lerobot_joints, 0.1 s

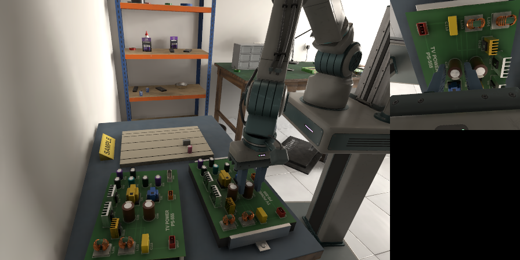R joints -30 46 19 104 -25 34 -37, 425 357 59, 0 0 -100, 98 21 0, 33. Torso joints 563. Camera 592 774 423, -6 -89 -45, -100 5 4
{"j1.pos": -29.7, "j2.pos": 46.1, "j3.pos": 19.5, "j4.pos": 103.7, "j5.pos": -25.4, "j6.pos": 34.3, "j7.pos": -37.2, "grip.pos": 30, "t1.pos": 563.3}

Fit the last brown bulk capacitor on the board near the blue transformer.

{"j1.pos": -29.7, "j2.pos": 46.0, "j3.pos": 19.5, "j4.pos": 103.7, "j5.pos": -25.3, "j6.pos": 34.4, "j7.pos": -37.2, "grip.pos": 35, "t1.pos": 563.4}
